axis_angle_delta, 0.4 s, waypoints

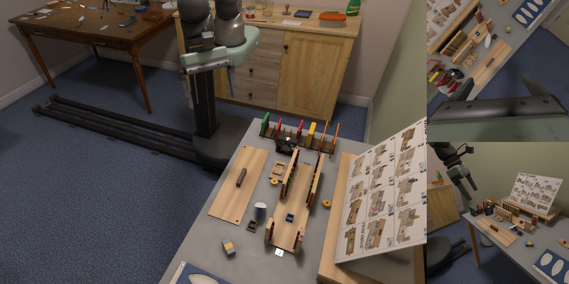R 271 -647 266, 29 -28 -91, -69 -72 0, 110. Base. Camera 555 -1181 671, -35 64 -68, 90 43 -6

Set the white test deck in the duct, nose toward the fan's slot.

position: 1.9 -1.4 -0.1; rotation: -0.23 -0.20 0.95 3.7
